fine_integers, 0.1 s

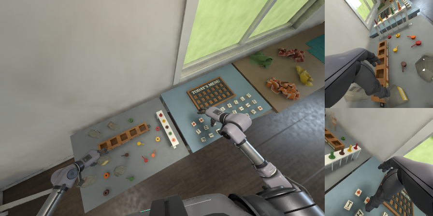R 350 -330 1092, 0 0 -100, 91 42 0, 96, tips 15 -12 123, 26 105 124, 5 106 125, -16 106 122, -40 102 103. L 256 409 960, 0 0 -100, -66 76 0, 80, tips 15 0 124, 25 -94 126, 5 -94 125, -11 -40 66, -27 -38 60. Base. Camera 215 -11 1789, 35 -7 -93, -20 -98 0
35026,-33021,109165,16891,26487,-12,9600,1502,-1208,12306,2592,10545,12443,500,10635,12531,-1610,10621,12173,-3973,10203,10318,25645,40900,95967,10986,-29415,18,7956,1506,49,12430,2480,-9401,12572,500,-9414,12525,-1131,-4021,6622,-2706,-3767,5959,0,0,0

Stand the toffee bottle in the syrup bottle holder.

35027,-33001,109162,16892,26488,-9,9600,1499,-1201,12307,2591,10539,12445,500,10631,12533,-1610,10615,12175,-3972,10200,10320,24918,42896,96772,10788,-29483,14,7948,1512,69,12426,2491,-9415,12571,500,-9429,12526,-1133,-4020,6631,-2702,-3748,6010,-17,14,1
